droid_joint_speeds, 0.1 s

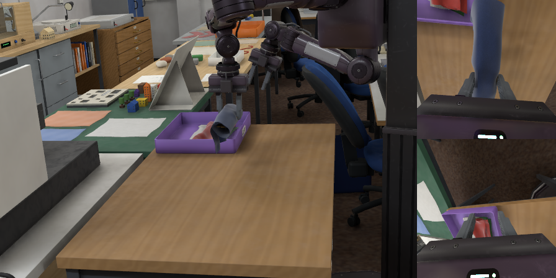R joints -3 -9 3 117 2 -94 73, 486 -194 147, 35 13 -93, -92 -15 -37, 47. L joints 93 72 -110 129 -76 -11 75, 342 276 159, 2 1 -100, -95 -32 -2, 43. Torso joints 833. Base. Camera -525 1799 618, 51 -81 -29, -86 -51 -7

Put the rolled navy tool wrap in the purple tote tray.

[-0.01, 0.00, -0.01, 0.01, 0.00, 0.00, 0.01, 0.58, 0.03, -0.57, 0.04, -0.24, 0.03, 0.09, 0.34, 0.64, -0.001, 0.000, 0.000, 0.00]
